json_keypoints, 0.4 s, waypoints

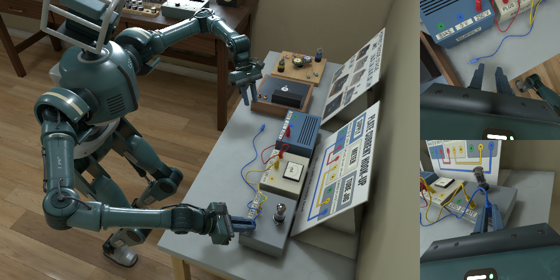R 666 -241 78, 76 51 -40, 56 -83 1, 11. L 511 229 148, 35 -28 -89, -64 -77 -1, 26. Base. Camera 796 -803 964, -29 66 -69, 92 39 -2
{"right": {"points": [575.2, -302.0, 127.0, 657.5, -227.9, 78.3, 674.8, -253.3, 78.5]}, "left": {"points": [469.4, 263.0, 255.0, 496.8, 211.8, 147.6, 526.0, 247.0, 148.0]}, "base": [0.0, 0.0, 0.000]}

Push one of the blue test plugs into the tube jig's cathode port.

{"right": {"points": [573.7, -303.3, 109.3, 656.4, -233.9, 55.9, 667.8, -250.4, 55.8]}, "left": {"points": [470.2, 262.5, 255.0, 497.5, 211.3, 147.6, 526.6, 246.5, 147.9]}, "base": [-0.6, -0.2, 0.000]}
